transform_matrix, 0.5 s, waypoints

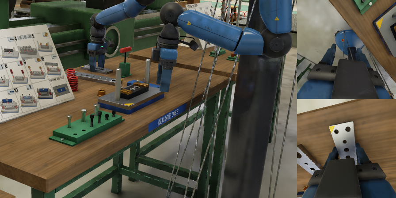R 311 -667 13, 0 0 -100, -78 -63 0, 56. L 299 81 147, 4 -3 -100, -25 -97 2, 65. Base. Camera 863 1323 529, -37 -88 -30, -93 36 7
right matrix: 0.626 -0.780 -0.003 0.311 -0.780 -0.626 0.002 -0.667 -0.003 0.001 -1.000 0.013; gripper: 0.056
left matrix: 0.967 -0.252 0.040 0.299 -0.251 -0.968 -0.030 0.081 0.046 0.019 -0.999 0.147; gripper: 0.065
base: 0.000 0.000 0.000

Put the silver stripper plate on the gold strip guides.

right matrix: 0.629 -0.777 0.001 0.311 -0.777 -0.629 0.000 -0.665 0.000 0.000 -1.000 0.031; gripper: 0.046
base: 0.000 0.000 0.001
